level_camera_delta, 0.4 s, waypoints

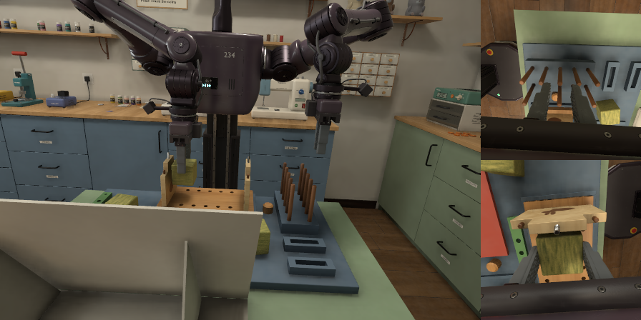R -136 267 708, 0 100 0, 2 0 100, 55. L 207 195 681, 0 100 0, -8 0 -100, 28. Base. Camera 409, 2 33 94, 100 -5 0

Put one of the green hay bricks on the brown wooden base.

R500542500500500500490 L500500500 B500500500
